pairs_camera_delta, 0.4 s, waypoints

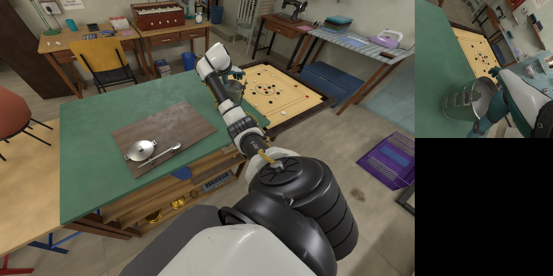R 115 -260 767, 17 65 74, 51 -70 50, 96, tips 15 -32 111, 21 125 111, 4 125 113, -13 125 109, -31 125 84. Base. Camera 586, 3 -61 -79

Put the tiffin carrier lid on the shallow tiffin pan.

position x=+1 y=-15 z=-20 thumb thumb_x=+0 thumb_y=+0 thumb_z=+0 index index_x=+0 index_y=-1 index_z=+1 middle middle_x=+0 middle_y=+0 middle_z=+1 ring ring_x=+0 ring_y=+1 ring_z=+0 little little_x=+2 little_y=-4 little_z=+4 | base forward=+0 left=+0 turn_left=+0.0
